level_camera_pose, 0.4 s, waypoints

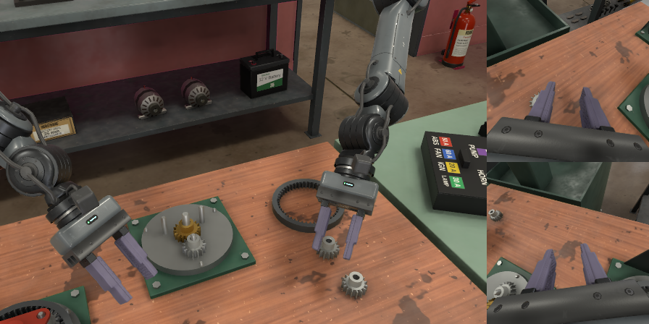R -156 530 420, 62 67 -41, -55 0 -83, 42. L 151 575 527, -30 63 -71, -92 0 39, 42. Base. Camera 658, 0 60 80, 100 0 0
R461632355562567459445500417042 L538644382470563429408500539042 B500500500

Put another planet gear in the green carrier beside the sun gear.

L549646380479564426404500527042
